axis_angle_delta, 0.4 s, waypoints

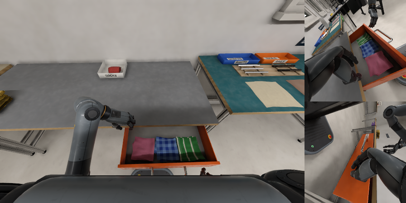R 147 -287 724, 67 0 -74, 0 100 -1, 4, tips 17 36 123, 24 57 124, 6 57 124, -13 57 121. L 347 142 881, 1 0 -100, -13 99 0, 32, tips 17 -22 123, 26 -71 125, 6 -71 124, -15 -71 121. Base. Head 0 52. Camera 125 0 1388, 62 0 -79, 0 -100 0

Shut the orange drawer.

right position: 1.6 0.1 -0.5; rotation: 0.01 -1.00 0.00 4.6; thumb: 0.0 -0.1 0.0; index: 0.0 0.0 0.1; middle: 0.0 0.0 0.0; ring: 0.0 0.0 0.0
left position: 0.0 0.0 0.0; thumb: 0.0 0.1 0.0; index: 0.0 -0.1 0.0; ring: 0.0 0.0 0.0
base: 0.0 0.0 0.0
head: 0.1 0.0
